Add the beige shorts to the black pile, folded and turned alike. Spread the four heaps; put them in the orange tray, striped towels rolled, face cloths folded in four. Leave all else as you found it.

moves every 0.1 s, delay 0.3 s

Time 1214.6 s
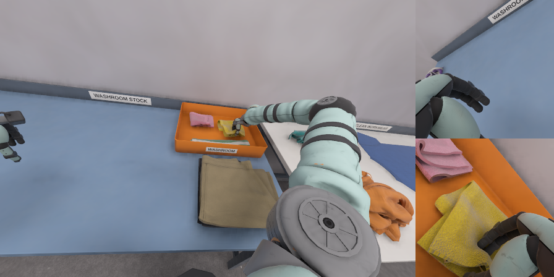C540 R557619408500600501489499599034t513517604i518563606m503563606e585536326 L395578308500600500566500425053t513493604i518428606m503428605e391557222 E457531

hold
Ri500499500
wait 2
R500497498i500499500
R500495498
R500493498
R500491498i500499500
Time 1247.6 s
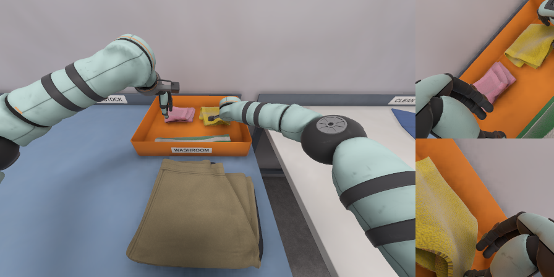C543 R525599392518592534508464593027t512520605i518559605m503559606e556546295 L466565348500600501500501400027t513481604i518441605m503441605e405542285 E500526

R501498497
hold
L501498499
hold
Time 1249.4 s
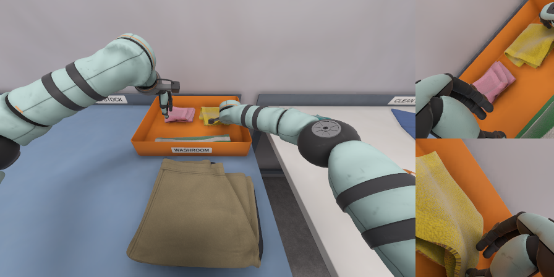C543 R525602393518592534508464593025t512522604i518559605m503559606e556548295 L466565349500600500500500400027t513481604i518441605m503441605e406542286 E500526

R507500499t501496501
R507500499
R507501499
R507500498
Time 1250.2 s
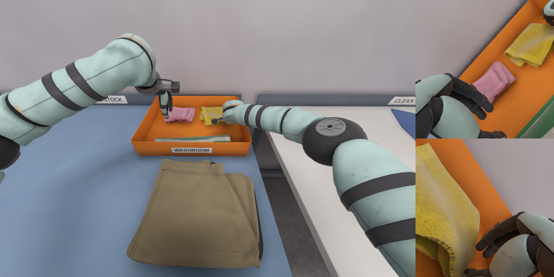C543 R529602393518592534508464593026t514520604i518559605m503559606e557547295 L466565349500600500500500400027t513481604i518441605m503441605e406542286 E500526

R505501498t498496500
R503501498
hold
Rt498496501
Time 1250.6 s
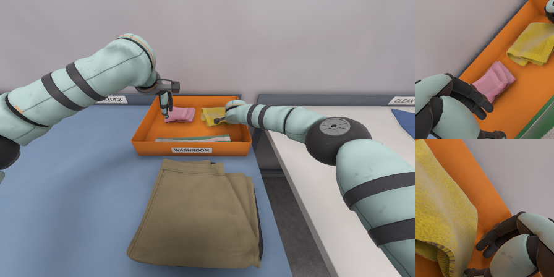C543 R531602393518592534508464593026t514520605i518559605m503559606e559547295 L466565349500600500500500400027t513481604i518441605m503441605e405542286 E500526

Rt498496501 L502499500t500498500i500501500m500502500
L509504507502505500500t500495500i500504500m500505500
L519511516505511499500
L524515521507513498500t500495500i500504500m500505500
L525516522508514497500t500498500m500501500
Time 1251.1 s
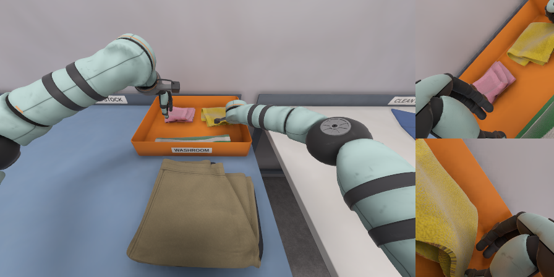C543 R531602393518592534508464593026t513520604i518559605m503559606e559547295 L466565349500600500500500400026t513480604i518441605m503441605e406542286 E500526

Rt499495500 L525516521508515497500t500493498i500505499m500503499
L525516521508515498500t499500500i500501500m500501500
L525516522508514498500t500496499i500502499m500502499
L525516522508514497500t501489497i500507498m500504499
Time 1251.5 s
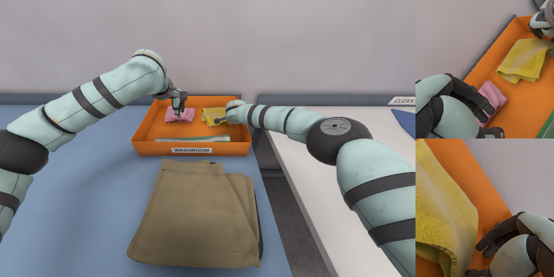C543 R531602393518592534508465593026t512520605i518559605m503559606e559547295 L475571358503600508481509402016t513475604i518446605m503446605e411551289 E500526

L525516521509514497500t500501500i500499500m500500501
L524516521509514498500t500494498i500503499m500502499
Rt499496501 L520513517506511498500t499506502i500497502m500498501
L515510512504506498500m500499500
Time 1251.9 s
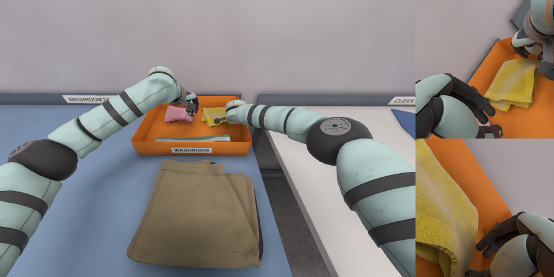C543 R531602393518592534508465593027t512520604i518559605m503559606e559547295 L486579368509598517461519410009t513470603i518449604m503449604e419559291 E500526

L512508508503504498500
L511508507503504498500
L510508508502504498500
L510508508502504499500
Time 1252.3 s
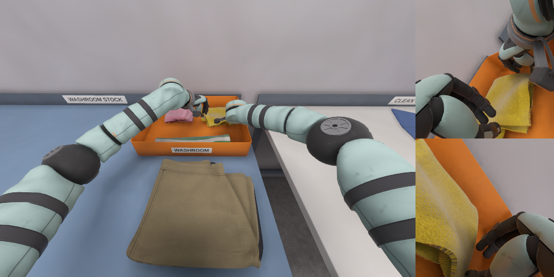C543 R531602393518592534508465593027t512520604i518559605m503559606e559547295 L495585376515596524448528419009t513470604i518449605m503449605e428563293 E500526

L511507508503503499500
Rt500496501 L511507507502503498500
L511508507502504498500
L511508507502504499500
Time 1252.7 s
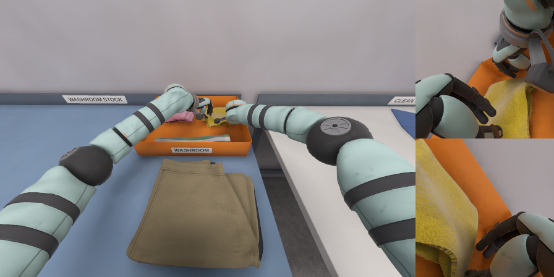C543 R531602393518592534508464593027t512520604i518559605m503559606e559547295 L499589380519595525444531423012t512472604i518448606m503448605e434565293 E500526

L511508507502503499500
L510507507502503499500
Rt500495500 L507504504502502499500
hold
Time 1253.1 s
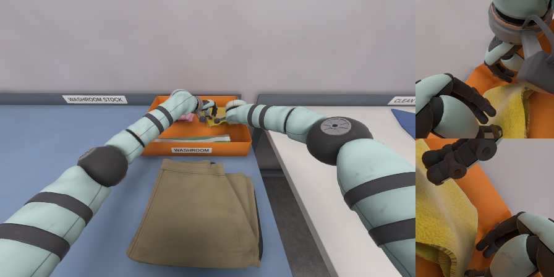C543 R531602393518592534508464593027t513520605i518559605m503559606e559547295 L505594385523594527440535428012t512473604i518448606m503448605e443565294 E500526

L499499497
hold
hold
R501500498 L500500496
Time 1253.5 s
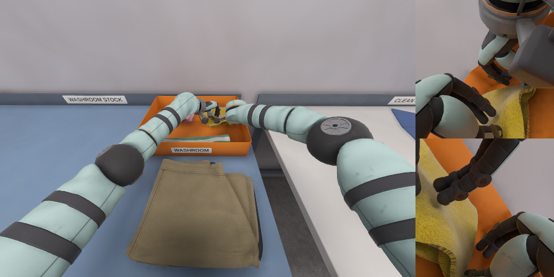C543 R531602393517593534508465593027t513520605i518559605m503559606e559547295 L508596388525593528438538431012t512473604i518448606m503448605e452563293 E500526

Rt499496501 L500502496
L500502497
L500502497
L499503496
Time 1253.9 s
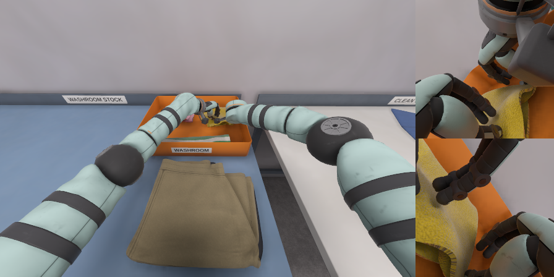C543 R531602393518592534508465593027t513520604i518559605m503559606e559547295 L508597388525593528438538431012t512473604i518448606m503448605e452563293 E500526

L499503496
L499503497
L500503497
L500503496
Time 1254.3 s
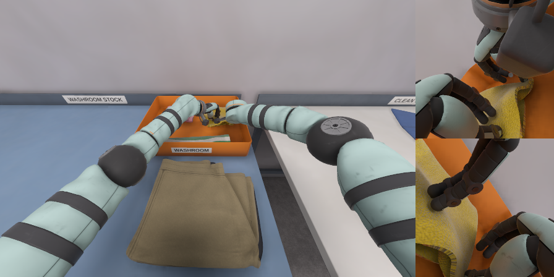C543 R531602393518592534508464593027t513520605i518559605m503559606e559547295 L508599388525593528438538431012t512473604i518449606m503448605e454564293 E500526

L499502496t500501500
Rt500496500 L499503496
L500504495e511495498
Li500499499e509496498
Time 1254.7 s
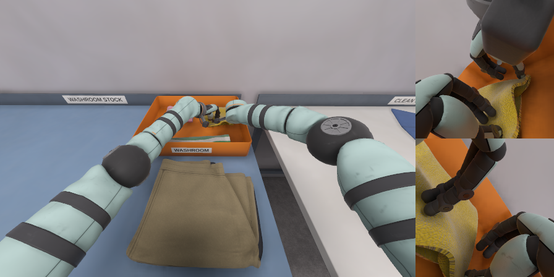C543 R531602393518592534508464593027t512520605i518559605m503559606e559547295 L508601388525593528438538431012t512472604i518449606m503448605e456563292 E500526

Lt501503501
hold
L499501496
Lt501503501i500498500
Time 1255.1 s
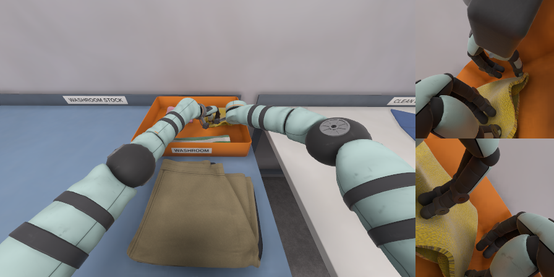C543 R531603394518592534508464593027t513519604i518559605m503559606e559547295 L508602389525593528438538431011t512471604i518449605m503448605e460561292 E500526

L498501497t501498500i500501500m500501500
L496501498t501494498i500504499m500502499
L494501499500499500500t501492498i500506499m500503499
L494500499
L494499498501499499500t500498499i500502499
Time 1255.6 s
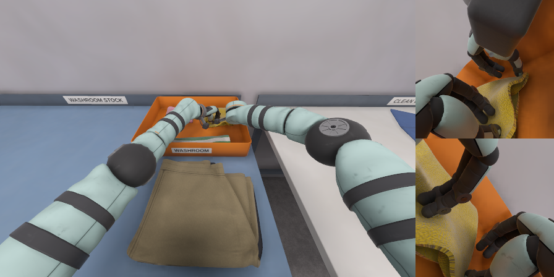C543 R531603394518592534508464593027t513520604i518559605m503559606e559548296 L508602389525593528438538431011t513471604i518447605m503448605e460561292 E500526

L493500498t500501500e490508500
L493500498501499500500t499503501i500499500e492505500
L493499497501499500500t499504502i500498501m500501500e493504500
L493499497501499499500e494504500
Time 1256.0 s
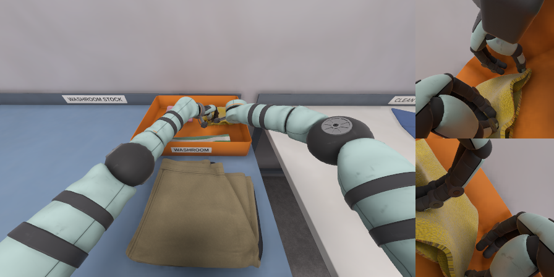C543 R531602393518592534508464593027t513519604i518559605m503559606e559547295 L506602389526592529439538431001t514464602i518452604m503449605e458562292 E500526

Rt499497501 L493499498t499504501e496503500
L493500498500499500500t499504501e497504500
L493500498500499500500e497504500
Lt499504501i500499500e498502500
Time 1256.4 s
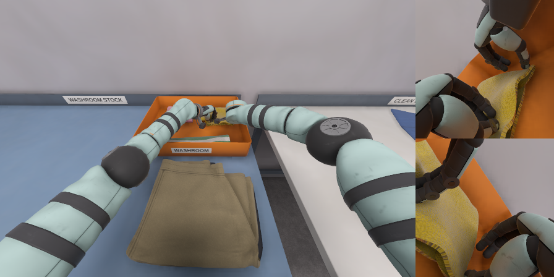C543 R531602393517592534508464593027t513519604i518559605m503559606e559547295 L504602390526592530440540431003t514465603i518450604m503450605e455564293 E500526

hold
hold
Lt499504502i500499501
hold
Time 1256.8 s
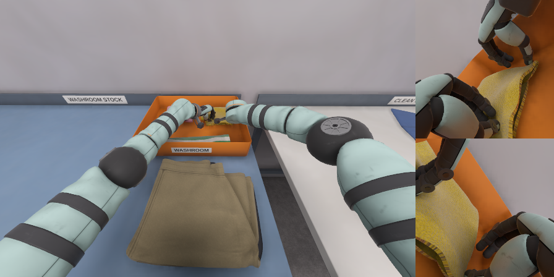C543 R531602393517592534508464593027t513520605i518559605m503559606e559547295 L502602391526592531441540430004t514466603i518449605m503450605e454565293 E500526

R501500499 L498499497t499505502m500499501
R501498499 L498497497t498508501i500497500m500496500
R501496498 L498496496500499500500t498512501i500494500m500493500
R501495498 L498495496t498512500i500493500m500492500
R500493498t500501500 L498494495t499511501i500493501m500493501
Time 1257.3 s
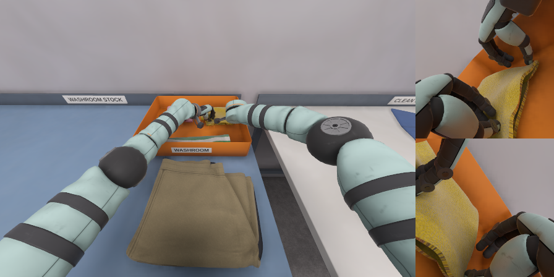C543 R531602393518592534508464593027t513520605i518559605m503559606e559547295 L502602391526592531441540430005t515467604i518449605m503449605e454564293 E500526

R500493498t500502499 L498494495t499510501
R500493498t500503499 L499494495t500508500i500498500m500499500
R500494497 L500494494t500506500
R498492495499499501500t500501500 L496490493500499500500i500501500
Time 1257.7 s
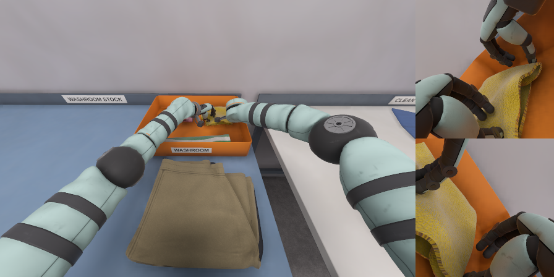C544 R531600393518592534508464593030t512517605i518559605m503559606e560546295 L502601391526592531442540429022t513477604i518442605m504442605e452565292 E500526

R495485490497498503500 L489484489498495501500t500499500
R492481486496497504500 L485480484496493503500t500497500
R491480485495496505500 L485480482495492503500t500496500
R492480485495495505500 L485480483495492503500
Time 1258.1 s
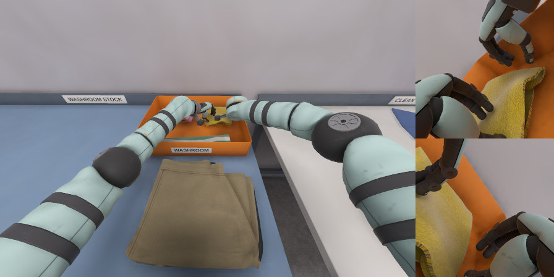C544 R531598392517593533508465593027t512520604i518559605m503559606e561544295 L501598390525592531442540429031t513484604i518441605m504441605e448565293 E500526

R493481486495495505500e507488497 L485480485495492503500e482488500
R493481486495496505500 L485480486495491503500
R492481486495496505500 L484479486495491503500
R493484488496497504500 L487483488495493502500
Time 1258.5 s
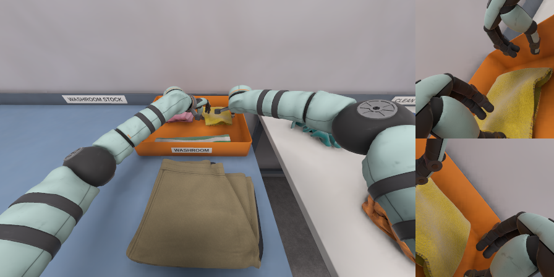C543 R527590387509596528504472596027t512520604i518559605m503559606e567537293 L495590384517595528450533420027t513481604i518441606m504441605e434565293 E500526

R497491493497498502500 L494491494
hold
R500500499500500500500
R500499499
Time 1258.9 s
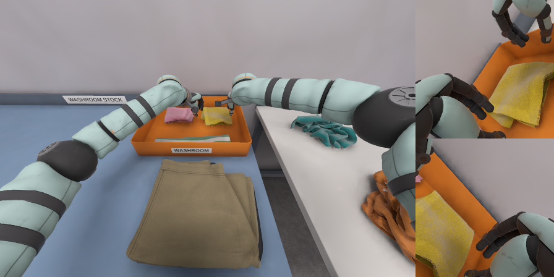C543 R523583382500598522500478598027t512520604i518559605m503559606e570531292 L488583379511597523459525412027t513480604i518441606m504441605e426560293 E500526

hold
hold
L500498498
R500499499
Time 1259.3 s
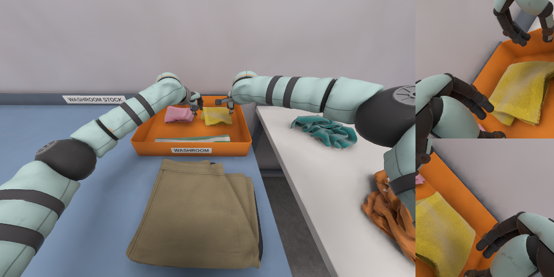C543 R523583381500598521500479598027t512520604i518559605m503559606e571531291 L488583379510597522460524412027t513480604i518441606m504441605e426559293 E500526

hold
R500499499
hold
hold
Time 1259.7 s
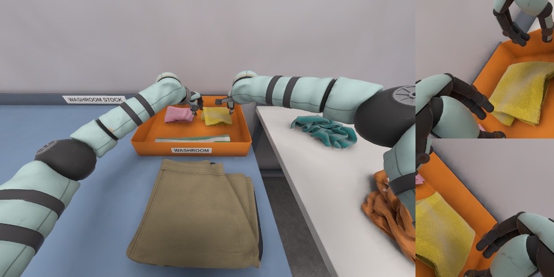C543 R523583382500598521500479598027t512520604i518559605m503559606e571531292 L488583379510597522459524412027t513480604i518441606m504441605e427559293 E500526

R503491486499500500500 L492491487498496501500
R506484473497500500500 L483484477496492501500
R507480468496500500500 L481480473496491501500
R507480468496500500500 L481481473496491502500
R507482470496500500500e515482489 L481482474495490502500
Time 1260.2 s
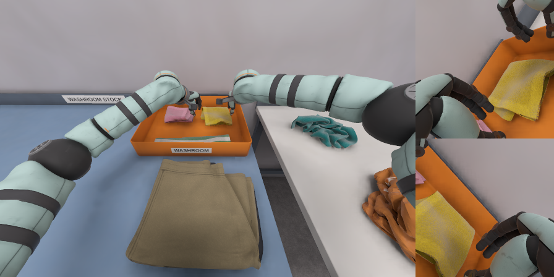C544 R524581378500598520500480598027t512520604i518559605m503559606e572530290 L486580375509598520463522410027t513480604i518441606m504441605e424559292 E500526

R507483470496500500500 L480482475494490501500
R508482470496500500500 L480481474495490501500
R508483469495500500500 L481482473495491502500
R507487466495500500500 L484487469495493502500
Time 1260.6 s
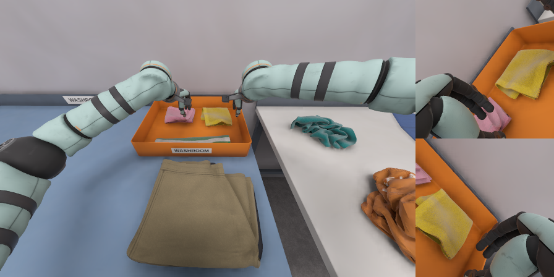C543 R527573365500599515500485599027t512520605i518559605m503559606e582522286 L477573364504599516477516404027t513480604i518441606m504441605e414555290 E500526

R507493464496500500500 L488493465495494501500
R507495463496501500500 L489495463495495500500
R507496462495500499500 L489495462496496500500
R507496462495500499500 L489496462496496501500
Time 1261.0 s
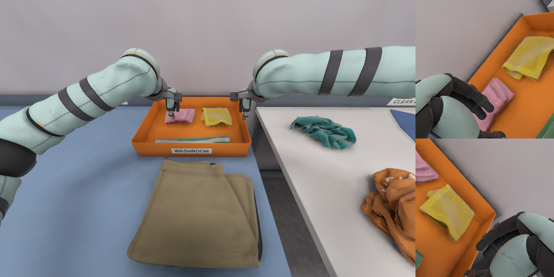C543 R530568351499600510499490600027t512520605i518559605m503559606e589515279 L469568352501600510488510401027t513480604i518441606m504441605e406549287 E500526

R507496463496500500500 L489496463495495501500
R507496463496500500500e512491483 L489495463495495500500
R507496465496500500500e510492484 L490495465496496500500
R504497478e506498492 L493497478
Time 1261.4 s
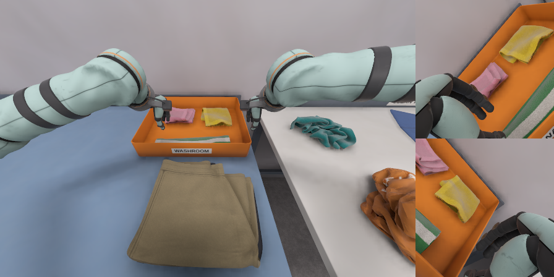C543 R534567335500600505500495600027t512520605i518559605m503559606e597512272 L464567335500600505495505400027t513480604i518441606m504441605e398544281 E500526

R502498492498500500500 L497497492498499501500
L500499499
hold
hold
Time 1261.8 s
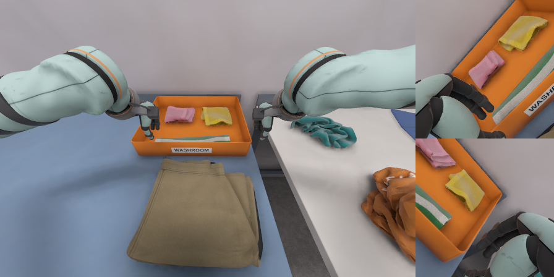C543 R536565324500600501500499600027t512520605i518559605m503559606e602508266 L461565324500600501500501400027t513480604i518441606m504441605e392538276 E500526

hold
hold
L500498498
hold
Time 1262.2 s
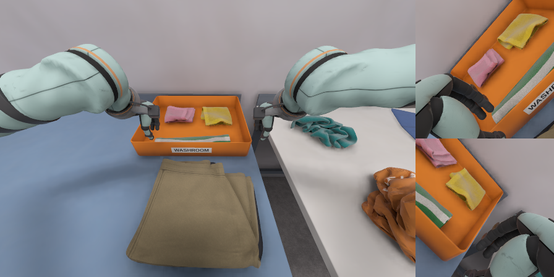C543 R536565323500600500500500600027t512520605i518559605m503559606e602508265 L461565324500600500500500400027t513480604i518441606m504441605e392538275 E500526

hold
hold
R499494498 L500494498e500493498
R499485497e501498502 L500486497501500500500e500478492
R500477496501500500500e503496502 L500477497e500468489
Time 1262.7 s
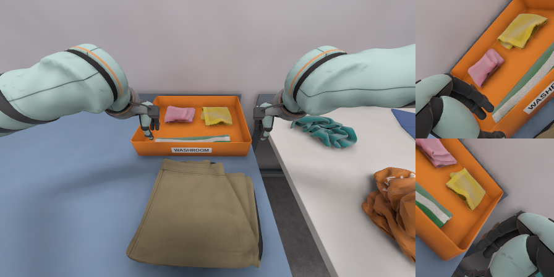C543 R536565323500600500500500600027t512520605i518559605m503559606e602508265 L461565323500600500500500400027t513480604i518441606m504441605e392537275 E500526

R501474497e502492501 L500473497e502467489
R501475498e500490502 L500475498e503470491
R500481500e499491502 L500480500e503474493
R500489502e498494503 L500488502e503479495
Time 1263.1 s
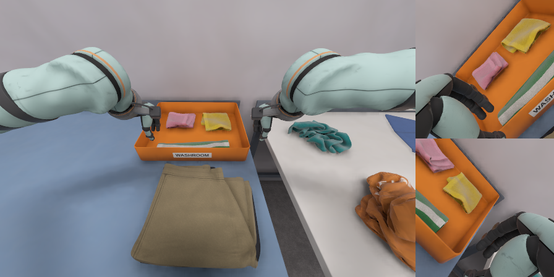C542 R536565327500600501500499600027t512520605i518559605m503559606e603513269 L461565327500600501500501400027t513480604i518441606m504441605e392535276 E500526

R500498502499500500500e499503505 L500497502499500499500e502490498
Re500507505
L500500500500500500500
hold
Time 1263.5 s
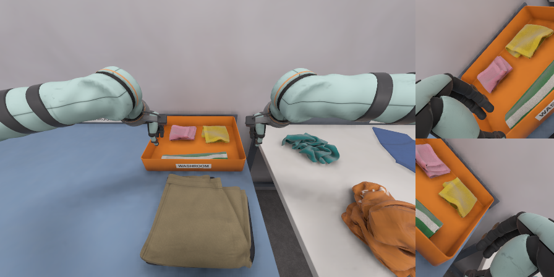C538 R536570334500600500500500600027t512520605i518559605m503559606e603521276 L461569335500600500500500400027t513480604i518441606m504441605e393534280 E500526

hold
E501500
E515502
E540506
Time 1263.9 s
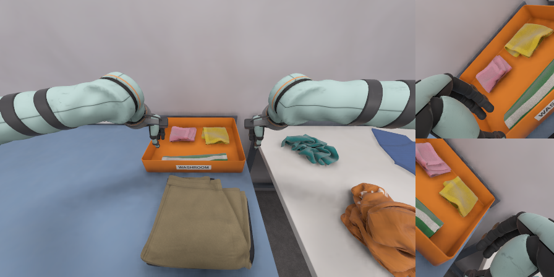C538 R536571335500600500500500600027t512520604i518559605m503559606e603523277 L461571335500600500500500400027t513480604i518441606m504441605e393534279 E500526

E561510
E565511
E547508
hold
